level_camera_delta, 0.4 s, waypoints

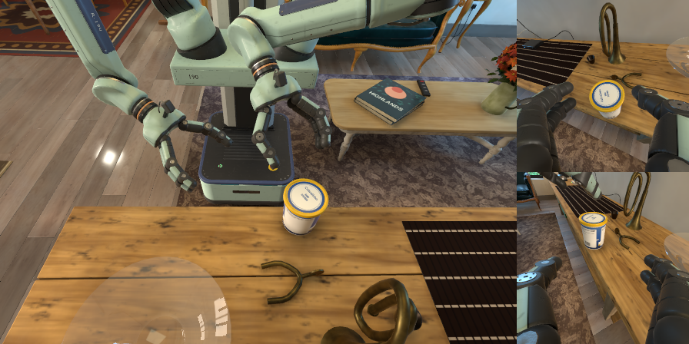R -117 494 422, 78 47 -42, -47 0 -88, 140, tips 0 -82 177, 15 81 178, -15 80 178. L 99 417 393, 40 58 -71, -90 11 -41, 99, tips 0 62 177, 15 -60 178, -15 -60 178. Camera 653, 2 79 62, 100 -2 0

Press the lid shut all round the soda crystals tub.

done
